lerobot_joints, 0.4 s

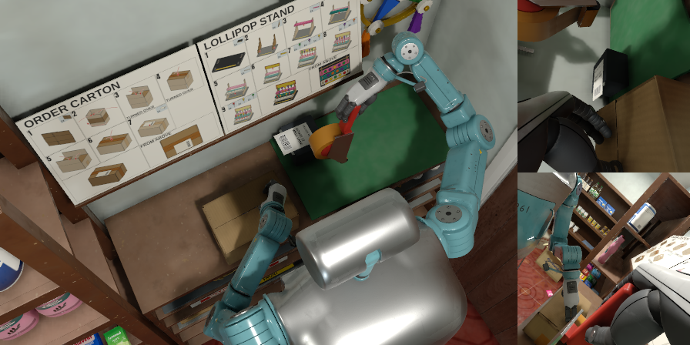R joints 64 50 -30 93 118 -96 -46, 422 -228 396, -4 29 -96, -4 96 29, 15, tips 15 30 124, 16 61 124, 5 60 125. L joints 20 13 -51 119 -7 -78 -3, 421 29 129, 42 27 -87, -64 76 -8, 32, tips 13 -24 124, 21 -70 125, 4 -73 126. Torso joints 421. Base. Camera -167 264 1648, 40 -15 -90, -45 -89 -5
{"right_j1.pos": 64.4, "right_j2.pos": 49.6, "right_j3.pos": -29.6, "right_j4.pos": 92.8, "right_j5.pos": 118.2, "right_j6.pos": -96.0, "right_j7.pos": -46.3, "right_grip.pos": 16, "right_thumb_x.pos": 14.9, "right_thumb_y.pos": 30.2, "right_thumb_z.pos": 123.9, "right_index_x.pos": 16.0, "right_index_y.pos": 61.3, "right_index_z.pos": 124.5, "right_middle_x.pos": 4.6, "right_middle_y.pos": 60.0, "right_middle_z.pos": 125.0, "left_j1.pos": 20.1, "left_j2.pos": 12.6, "left_j3.pos": -50.7, "left_j4.pos": 118.7, "left_j5.pos": -7.2, "left_j6.pos": -78.3, "left_j7.pos": -3.3, "left_grip.pos": 33, "left_thumb_x.pos": 12.8, "left_thumb_y.pos": -24.5, "left_thumb_z.pos": 123.8, "left_index_x.pos": 20.9, "left_index_y.pos": -70.4, "left_index_z.pos": 124.5, "left_middle_x.pos": 4.4, "left_middle_y.pos": -72.8, "left_middle_z.pos": 125.7, "t1.pos": 420.5, "forward.pos": 0.0, "left.pos": 0.0, "turn_left.pos": 0.0}

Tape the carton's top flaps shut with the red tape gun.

{"right_j1.pos": 70.9, "right_j2.pos": 37.8, "right_j3.pos": -32.4, "right_j4.pos": 96.5, "right_j5.pos": 114.7, "right_j6.pos": -87.7, "right_j7.pos": -33.9, "right_grip.pos": 0, "right_thumb_x.pos": 20.4, "right_thumb_y.pos": 66.8, "right_thumb_z.pos": 106.7, "right_index_x.pos": 19.5, "right_index_y.pos": 38.7, "right_index_z.pos": 114.7, "right_middle_x.pos": 4.7, "right_middle_y.pos": 46.7, "right_middle_z.pos": 118.5, "left_j1.pos": 19.7, "left_j2.pos": 13.0, "left_j3.pos": -50.6, "left_j4.pos": 118.1, "left_j5.pos": -6.9, "left_j6.pos": -77.4, "left_j7.pos": -3.2, "left_grip.pos": 37, "left_thumb_x.pos": 14.7, "left_thumb_y.pos": -21.4, "left_thumb_z.pos": 124.6, "left_index_x.pos": 21.5, "left_index_y.pos": -71.1, "left_index_z.pos": 124.7, "left_middle_x.pos": 4.4, "left_middle_y.pos": -72.7, "left_middle_z.pos": 125.7, "t1.pos": 420.3, "forward.pos": 0.0, "left.pos": 0.0, "turn_left.pos": 0.0}
